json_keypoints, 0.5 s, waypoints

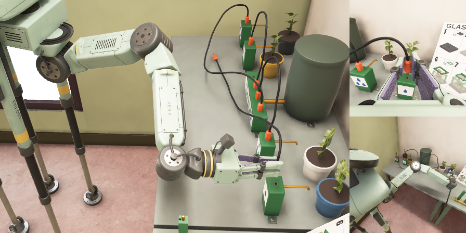R 946 -219 171, 90 41 -14, 42 -90 8, 16. Base. Camera 939 -894 905, -25 70 -67, 95 33 -1
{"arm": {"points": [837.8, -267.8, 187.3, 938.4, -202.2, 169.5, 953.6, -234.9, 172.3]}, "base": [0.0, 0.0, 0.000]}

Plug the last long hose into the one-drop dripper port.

{"arm": {"points": [842.4, -259.4, 161.6, 950.7, -207.2, 154.7, 957.9, -226.1, 154.6]}}
